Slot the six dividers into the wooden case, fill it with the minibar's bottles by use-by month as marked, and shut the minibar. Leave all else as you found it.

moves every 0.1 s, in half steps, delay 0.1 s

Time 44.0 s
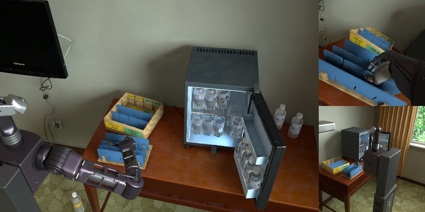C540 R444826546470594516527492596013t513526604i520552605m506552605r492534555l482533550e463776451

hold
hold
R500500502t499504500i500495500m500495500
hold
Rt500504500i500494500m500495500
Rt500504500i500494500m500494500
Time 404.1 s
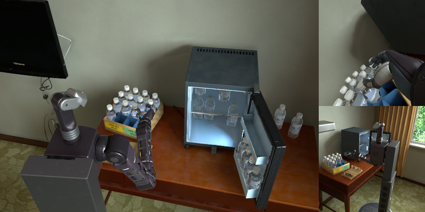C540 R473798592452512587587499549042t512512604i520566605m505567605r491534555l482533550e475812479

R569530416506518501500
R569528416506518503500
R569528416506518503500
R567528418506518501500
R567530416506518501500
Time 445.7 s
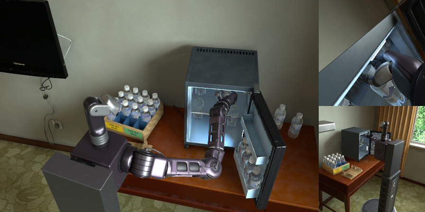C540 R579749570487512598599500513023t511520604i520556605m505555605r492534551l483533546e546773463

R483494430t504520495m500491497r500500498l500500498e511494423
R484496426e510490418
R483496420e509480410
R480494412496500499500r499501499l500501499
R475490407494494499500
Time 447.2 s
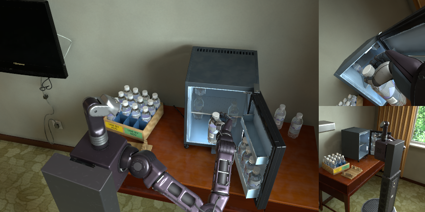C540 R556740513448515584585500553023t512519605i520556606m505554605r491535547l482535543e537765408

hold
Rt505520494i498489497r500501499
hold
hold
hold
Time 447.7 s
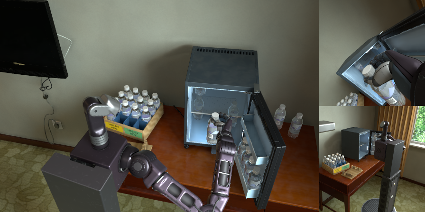C540 R557739512448515584585500553023t513519604i520556606m505554605r491536547l482535543e537765408

hold
hold
R481506515500496500500
R462516530500492500500
R441528547498488500500t502520494
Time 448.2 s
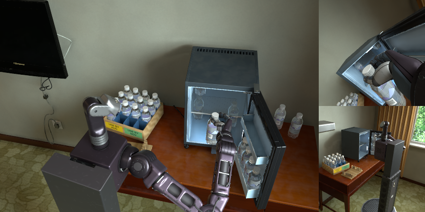C540 R553741515445515582583500555023t513520604i520556606m505554605r491536547l482535543e538765409

R430534557498486502500
R421538562500484502500
R420538564500484502500
R422536564500486502500
R425532562500490502500
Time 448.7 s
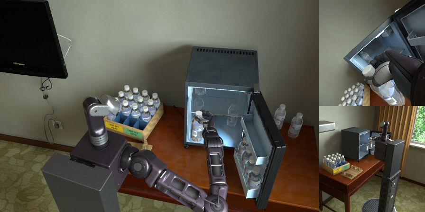C540 R534751530435514574575502566023t512520604i520556606m505554605r491536547l482535543e545758417

R431526557500494502500e522514561
R438522552500496502500e509542564
R443520551
R433522560500498500500
R424524568500498502500
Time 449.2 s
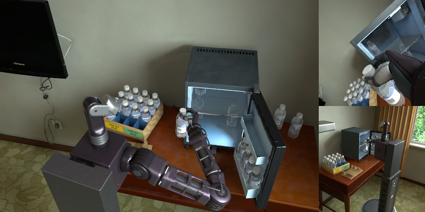C540 R518758544432513572573503569023t512520604i520556606m505554605r491536547l482535543e546772435

R419526570500496502500
R415528569500494502500
R412528564500494500500
R413530560500492500500e448552580
R413530556500492502500e449542573
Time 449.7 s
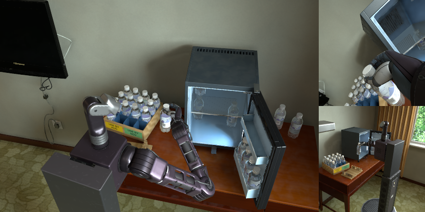C540 R496765562428513568569504573023t512520604i520556606m505554605r491536547l482535543e533792460

R413532556500492502500
R413532558500490502500
R413532558500490502500
R413532556500490502500
R413532556498492502500
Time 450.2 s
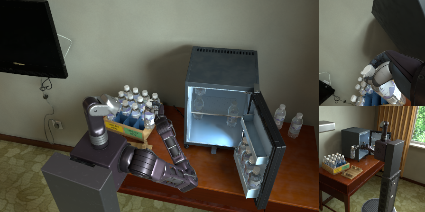C540 R476773575422511562563505578023t512520604i520556606m505554605r491536547l482535543e517800476

R417532557500492502500e440508555
R421530558500492502500e447500552
R438524556e459492550
R453520553500498500500
R463516549t505520494m500491496
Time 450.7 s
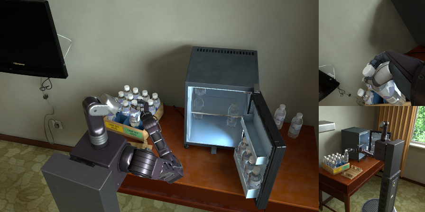C540 R458781590419510557558506581023t512520604i519556606m505554605r491536547l482535543e504800490

R473512542
R480508535
R484506526
R489502514
R495500503
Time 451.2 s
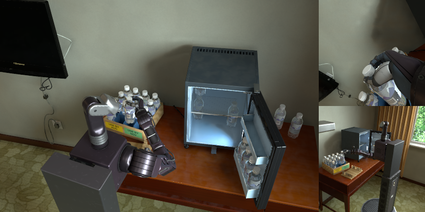C540 R451784600418510557558506582023t513520604i520556606m505554605r491536547l482535543e498798496

hold
hold
hold
hold
R499498496
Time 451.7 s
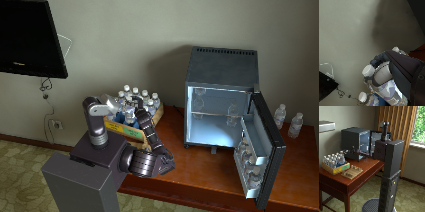C540 R452784600418510557558506581023t513520604i520556606m505554605r491536547l482535543e498798496

hold
hold
hold
R498498498
R500502500
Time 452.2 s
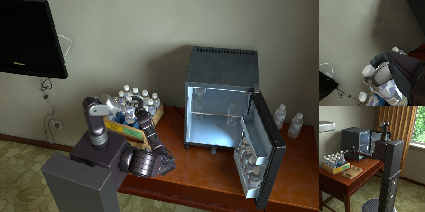C540 R452784600419511557558506581023t513520604i520556606m505554605r491536547l482535543e498798496

R500504500
R500504500t503520494
R500504500
R500504500
R500506500
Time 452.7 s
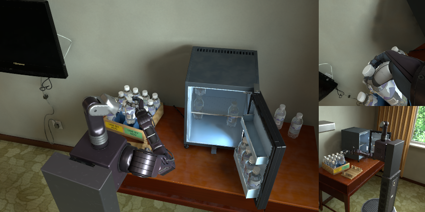C540 R452786600419510557558506581023t512520604i520556606m505554605r491536547l482535543e498798495

R502506500
R502508500
R502508500
R502510498
R504510499
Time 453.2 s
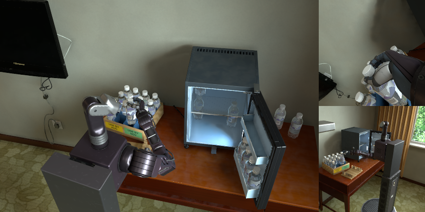C540 R453789600418510557558506581023t512520604i520556606m505554605r491536547l482535543e498798495

R504508501
hold
hold
hold
R487510494501500494500
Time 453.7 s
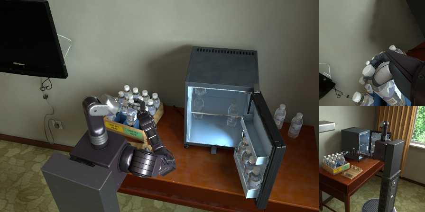C540 R454790601418510557558506581023t512520604i520556606m505554605r491536547l482535543e499798495

R475526490504500488500
R475542490504500488500
R483550493503500492500
R490558496
R496558497500500498500
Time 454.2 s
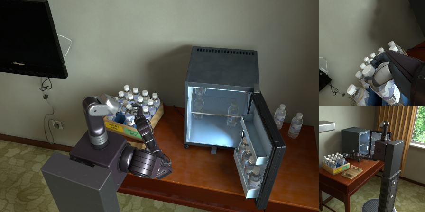C540 R450802599419515557558500582023t512520604i520556606m505554605r491536547l482535543e493802492

R500546498
R498532498
R496516497
hold
hold
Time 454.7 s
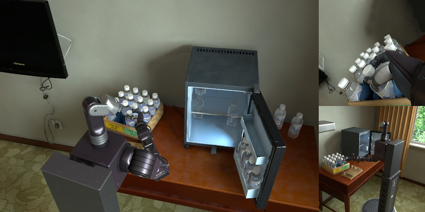C540 R450810599419515557558500582023t512520604i520556606m505554605r491536547l482535543e491803491

hold
hold
hold
R500496500
hold
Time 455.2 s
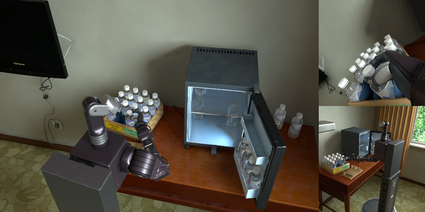C540 R450809599419515557558500582023t512520604i520556606m505554605r491536547l482535543e491803491

hold
hold
Rt501510498i500494498m500496498
Rt499500500i500499500m500499500
R498498498t500498500i500502500m500502500
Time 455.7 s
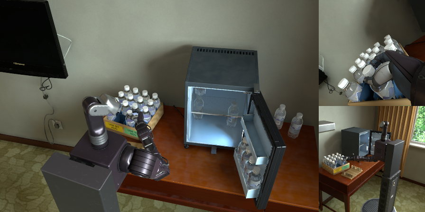C540 R450809599419515557558500582026t511517605i520557606m505555605r491536547l482535543e492803491

Rt501497500i500505500m500504500
Rt502492500i500511500m500512500r500500501l500500501
Rt501494500m500513500r500497503l500500503
Rt500497500i500505500m500511499r500498505l500499503
Rt500501500m500502500r500499503l501498504
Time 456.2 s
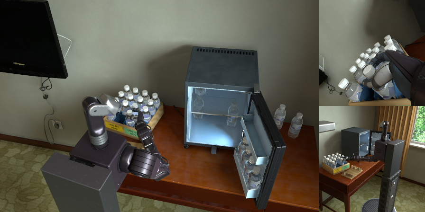C540 R450809599419515557558500582044t513511604i520567606m505569605r492534550l481535545e492803491

Rt500501500m500498500r500500502l500499502
Rr500501503
R503494496i500499500l500500501
R510486491r500500503
R514474486l501500501
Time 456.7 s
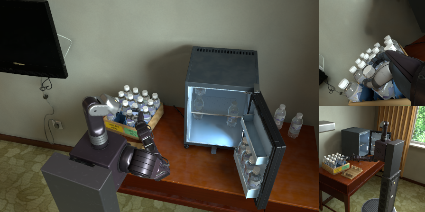C540 R451808599419515557558500582042t513512604i520566606m505567605r492534554l482533548e493803491

R519464483l501500501
R530450479500502500500e541496485
R546438467500506500500l500500501e547498473
R562442456502516500500e534512455
R576464446502528500500e507530436
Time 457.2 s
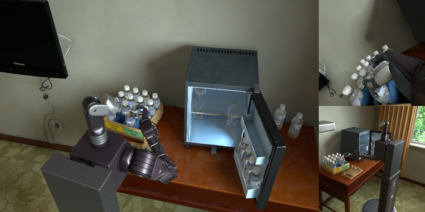C540 R462795592423515562562500578042t513512604i520566606m505567605r492534555l482533549e502804484

R585484441502536500500l500499501
R589492440500540500500
R589494442500542500500
R589496442500542498500e468526438
R587498444502540498500e487516445
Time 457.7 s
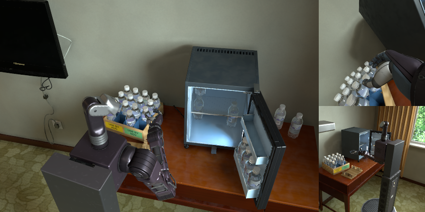C540 R486792577448515584585499553042t513512604i520566606m505567605r492534555l482532550e497812466

R589496444502540500500e500508449
R589496444502542500500e499506455
R589494444500542500500e488506462
R588496446500542500500e477508468
R588496446500542500500e487504471
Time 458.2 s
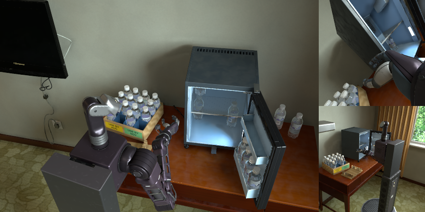C540 R512791561484515598599499516042t513512604i520566606m505567605r492534555l482532550e496814455

R586496446500542500500e500502474
R588496446500540498500e499502482
R590496446500542498500e490504488
R588496448502542500500e487504496
R588496448502542500500e488502500
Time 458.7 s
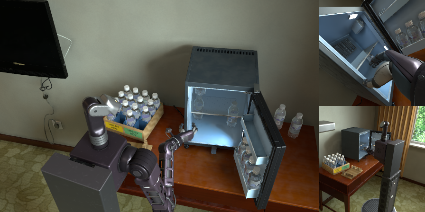C540 R537789547519514597598499481042t513512604i520566606m505567605r492534555l482532550e495814450

R588498448500542500500e502498502
R588498448500542500500e509498508
R586496450500542500500e518496511
R581496453500542500500e517496519
R572496459500542500500e509496528
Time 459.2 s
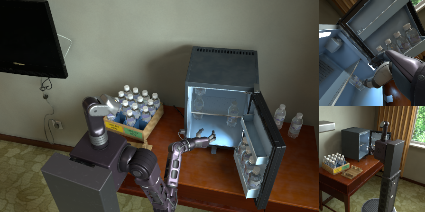C540 R558788535550513586587499450042t513512604i520566606m505567605r492534555l482532550e498813452

R560498468500540500500
R549498474500540500500
R538498480500542500500
R526498488500542500500e480494568
R517498493500540500500e480492568
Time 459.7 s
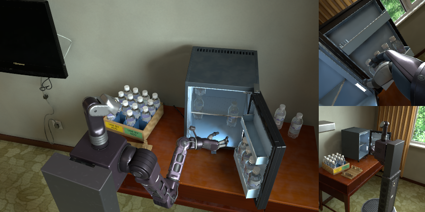C540 R572787527577513563563499422042t513512604i520566606m505567605r492534555l482532550e496812465

R513498494500540500500e476488573
R515498494500540500500e473482579
R515500496500540500500e481476574
R511500498500534500500e499476557
R509498497502526498500e507480540
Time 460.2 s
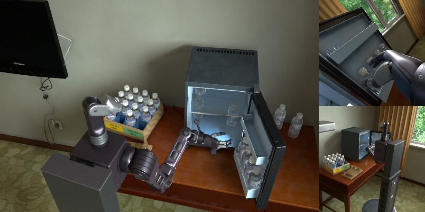C540 R576787525593513533534499406042t513512604i520566606m505567605r492534555l482532550e492808482

R505498497502518498500
R500498498500508500500
hold
hold
R500498476500506500500
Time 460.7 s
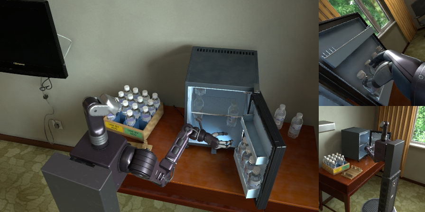C540 R577787524596513526526500403042t513512604i520566606m505567605r492534555l482532550e492806485

R500498451500510500500
R500498427500516502500e485512479
R499498409500520502500e481514479
R500498405500522502500e483512479
R500498407500522502500e487510480
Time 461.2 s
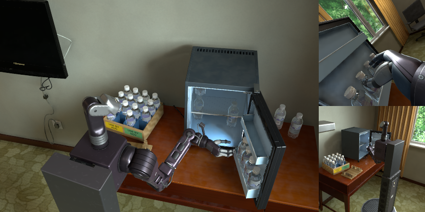C540 R578787505598514512513500401042t513512604i520566606m505567605r492534555l482532550e489809480

R500498425500518502500e492508485
R499498445500514500500e496506489
R499498471500508500500
hold
hold
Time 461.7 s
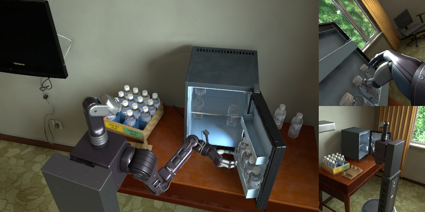C540 R578787493599516503503500400042t513512604i520566606m505567605r492534555l482532550e488810477

hold
hold
R520508501500502500500
R542516503e524490516
R560524506500502498500e527482531
R566526507500502498500e528478537
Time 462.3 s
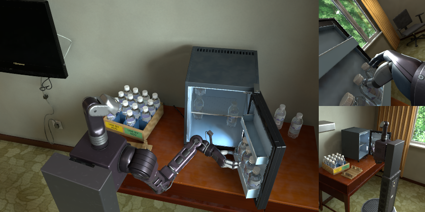C540 R588791494599515501501500400042t513512604i520566606m505567605r492534555l482532550e492808481

R560522506500502500500e534478526
R550514504
R542506501
R536500500500500500500
R520498499
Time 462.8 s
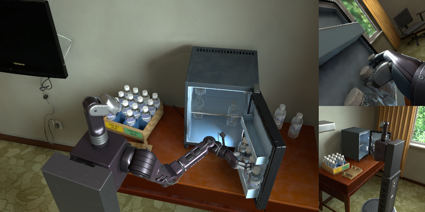C540 R600793494599514500500500400042t513512604i520566606m505567605r492534555l482532550e501804484

hold
hold
hold
hold
Rt500505500i500494500m500495500
hold
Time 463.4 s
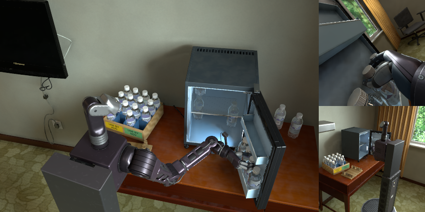C540 R601793494599515500500500400037t513514605i520563606m505564605r492534555l482532550e502804485

Rt500505500i500493500m500495500
Rt500504500i500493500m500495500
Rt500504500i500493500m500495500
Rt500499500i500498499m500495500
Rm500495500
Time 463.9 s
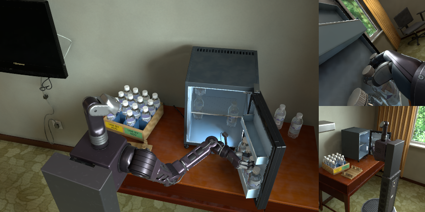C540 R601793494599515500500500400028t513516605i520557606m505557605r492534555l482532550e502804484

Rm500495500
Rm500497500
Rt500509499i500497500m500498499l501500499
Rt501514497i499494499m500497498r500500497l501500498
Rt501512498i499495499
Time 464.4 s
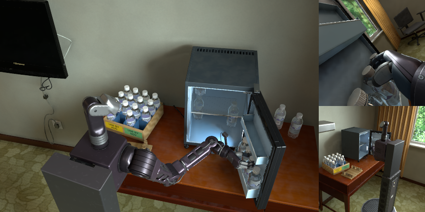C540 R601793494599515500500500400025t513518604i520557606m505555605r492534554l482532549e502804485

R498486500t501512497i499493498m500495497l501500498
R498466500t501513497i499492498m500493497r500500498l501500498
R498444500t501514497r500500498
R496432501t502516496m500492497r500500498l500500498
R488434500t503518495i499491497r500500498l500500498
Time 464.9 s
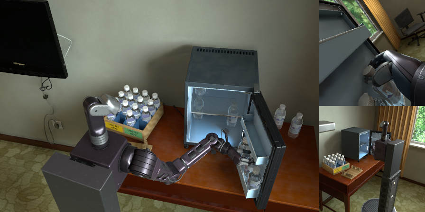C540 R601783495599515500500500400024t512519604i520556605m505555605r492534551l483533546e503802487

R476446498t503519495m500491497r500500498
R456466497r500500498l500501498
R436482497r500501498
R417494496500500502500e455528476
R407496497501498506500e455530466
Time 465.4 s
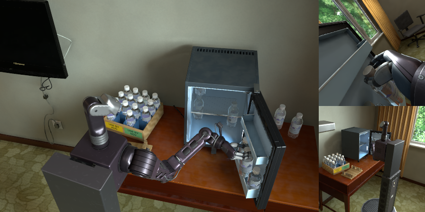C540 R588777494599516500500500400023t511519604i520555605m505554605r492534548l482533544e495804487

R419498500503490509500e454526470
R444500507503478509500e464522472
R467500513503470507500t505519495r499501499l500501499e482520464
R479502515505468507500e493518460
R484500511505472507500e498514463
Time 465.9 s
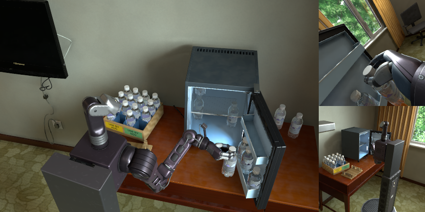C540 R575778497595523522522504403023t513519604i520555605m505554605r491535547l482534543e488810478

R487500508503478505500e501510472
R489498506502486502500e501508482
hold
R496498501500498500500
hold
